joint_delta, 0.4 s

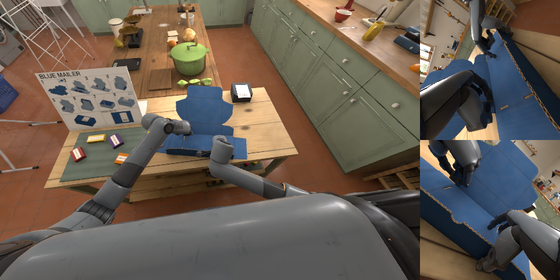R joints 3 29 -54 113 -16 -78 72, 440 -89 801, 0 -1 -100, 98 -18 0, 49, tips 17 2 124, 28 90 125, 6 44 75, -13 40 66. L joints 15 23 -31 100 46 -61 -60, 551 63 818, 36 1 -93, -6 100 -1, 0, tips 10 -34 107, 24 -47 106, 6 -45 62, -14 -43 57. Torso joints 708. Head -8 59. Camera 117 -10 1448, 51 -7 -86, -14 -99 0

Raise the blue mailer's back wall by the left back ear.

R503512497489511529491498t500502500i500500500m500500500r500500500 L491503498506491500506501t511476486i499515486m500500502r500500500
